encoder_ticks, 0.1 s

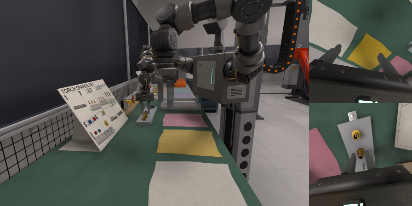R joints 109 6 -114 98 -66 16 -70, 505 -55 58, 0 1 -100, 95 -32 0, 28. L joints -41 139 44 101 -74 33 140, 504 384 216, 0 0 -100, 0 -100 0, 110. Torso joints 676. Base. Camera 667 945 349, -21 -95 -23, -97 22 -3
3287,2114,755,3159,1299,2228,1253,28,1587,3633,2553,3200,1203,2422,3645,110,676,0,0,2048

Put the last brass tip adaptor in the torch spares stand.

3320,2120,773,3161,1280,2263,1251,28,1587,3633,2553,3200,1203,2422,3645,110,676,0,0,2048
